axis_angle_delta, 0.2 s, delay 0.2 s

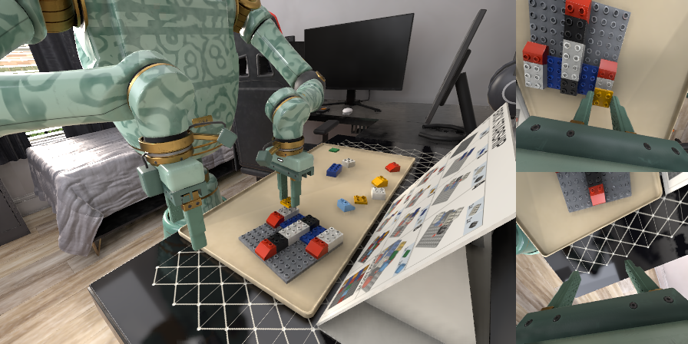R 401 -199 136, -1 0 -100, 99 -10 -1, 80. L 384 67 60, 0 0 -100, -99 11 0, 31. Base. Camera 730 -321 372, -69 59 -42, 67 74 -7

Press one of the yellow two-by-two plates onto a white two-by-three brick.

right position: 0.0 0.0 0.0
left position: 0.0 0.1 -1.3; gripper: 0.0
base: 0.0 0.0 0.0
